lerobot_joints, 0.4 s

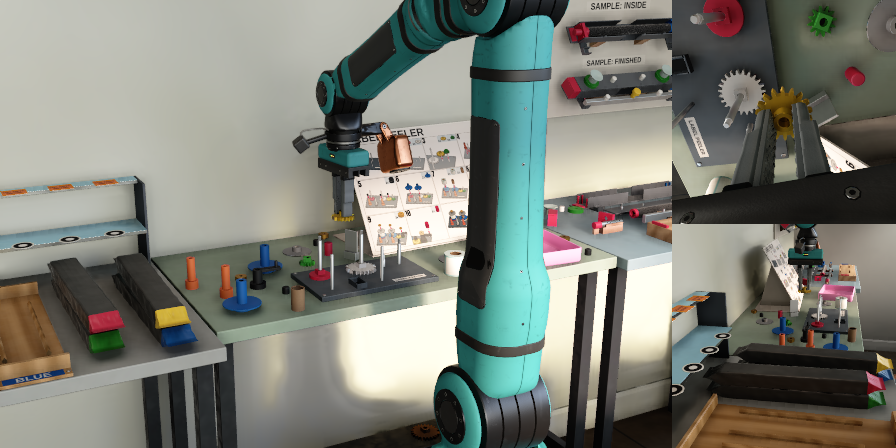R joints -15 -5 121 0 64 83, 553 136 120, 0 0 -100, 92 38 0, 15. Camera -1042 405 568, 95 -15 -28, -16 -99 -1
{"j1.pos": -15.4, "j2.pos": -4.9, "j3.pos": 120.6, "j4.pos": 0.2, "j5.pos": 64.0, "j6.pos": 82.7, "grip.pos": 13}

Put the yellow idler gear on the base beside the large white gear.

{"j1.pos": -8.3, "j2.pos": -7.5, "j3.pos": 127.8, "j4.pos": -0.2, "j5.pos": 59.9, "j6.pos": 81.5, "grip.pos": 0}
